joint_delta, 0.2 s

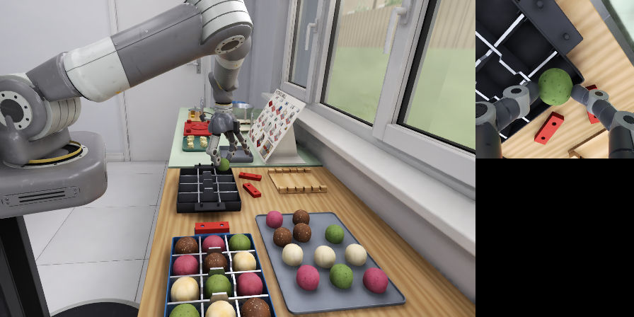R joints 28 62 72 109 -90 76 22, 544 210 85, 3 2 -100, 88 48 4, 37, tips 0 -31 176, 30 111 167, 0 30 178, -30 111 167. Torso joints 682. Base. Camera 182 -659 462, 40 84 -37, 91 -42 5

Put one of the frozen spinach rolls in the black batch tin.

R493511485498491486510485t500504499i500500500m500493498r500500500 B500500500
